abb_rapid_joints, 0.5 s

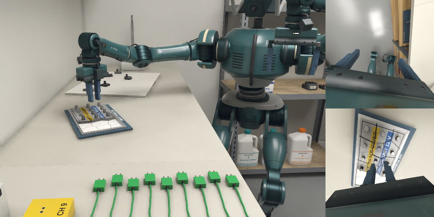R joints 81 54 -52 49 -115 109 95, 523 -540 80, -1 0 -100, -96 26 1, 24. L joints 126 27 -105 81 -59 98 -128, 481 129 226, 0 0 -100, 0 -100 0, 110. Torso joints 246. Base. Camera 1433 73 391, -89 -33 -31, -35 94 0
T_ROB_R: MoveAbsJ [80.7,53.7,-52.1,48.9,-114.9,109.0,94.6], vmax, fine, tool0;
T_ROB_R: g_MoveTo 23.8;
T_ROB_L: MoveAbsJ [125.9,26.8,-104.7,80.8,-59.1,97.6,-128.1], vmax, fine, tool0;
T_ROB_L: g_MoveTo 110.0;
Set_torso [245.5];
Set_base [0.0,0.0,0.0];

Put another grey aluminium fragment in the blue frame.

T_ROB_R: MoveAbsJ [70.3,77.8,-49.7,65.0,-103.0,107.9,59.0], vmax, fine, tool0;
Set_base [0.2,0.0,0.0];
